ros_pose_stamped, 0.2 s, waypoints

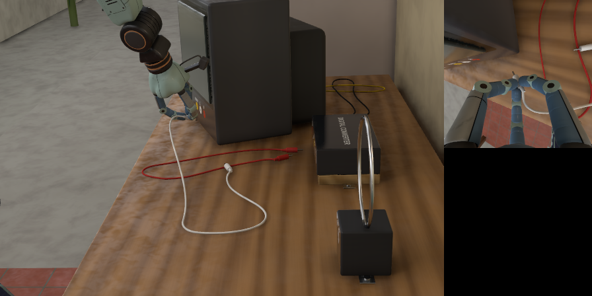R 418 333 99, 28 37 -89, -30 -84 -45, 6, tips 0 -9 142, 11 3 144, -11 3 144. Base. Camera 649 -1134 569, -10 93 -35, 99 8 -6
pose: {position: {x: 0.4185, y: 0.3327, z: 0.0995}, orientation: {x: -0.954, y: 0.181, z: -0.104, w: 0.214}}
gripper: {position: 0.0058}
thumb: {thumb_x: 0.0000, thumb_y: -0.0088, thumb_z: 0.1425}
index: {index_x: 0.0115, index_y: 0.0031, index_z: 0.1442}
middle: {middle_x: -0.0115, middle_y: 0.0034, middle_z: 0.1438}
base: {forward: 0.0000, left: 0.0000, turn_left: 0.000}

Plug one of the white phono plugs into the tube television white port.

pose: {position: {x: 0.4016, y: 0.3659, z: 0.1010}, orientation: {x: -0.903, y: 0.314, z: -0.171, w: 0.237}}
gripper: {position: 0.0000}
thumb: {thumb_x: 0.0000, thumb_y: -0.0086, thumb_z: 0.1424}
index: {index_x: 0.0037, index_y: 0.0023, index_z: 0.1403}
middle: {middle_x: -0.0037, middle_y: 0.0023, middle_z: 0.1405}
base: {forward: 0.0001, left: -0.0001, turn_left: 0.000}
